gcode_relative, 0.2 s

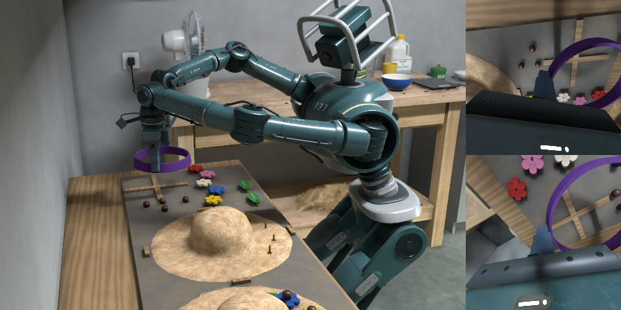R 559 -109 119, 0 -1 -100, 18 98 -1, 0. L 592 66 118, 1 0 -100, -18 -98 0, 0. Base. Camera 531 1431 639, -11 -93 -34, -99 12 -2

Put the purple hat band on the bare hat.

T1 G91 G1 X-42.4 Y11.8 Z9.6 A0.0 B0.1 C-2.1 S0.9
T2 G91 G1 X-36.5 Y10.7 Z9.1 A-0.1 B0.0 C-2.1 S0.0
